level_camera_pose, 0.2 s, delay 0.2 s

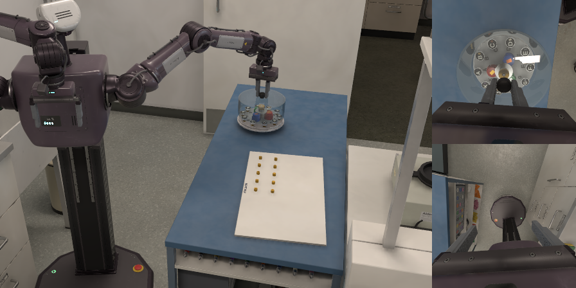R -450 735 1352, 0 100 0, -100 0 -7, 110. L 204 933 1979, 0 100 0, -93 0 38, 27. Base. Camera 1952, 1 51 86, 100 -1 0
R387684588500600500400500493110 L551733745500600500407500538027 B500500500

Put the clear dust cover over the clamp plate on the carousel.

L551739745500600500407500537000
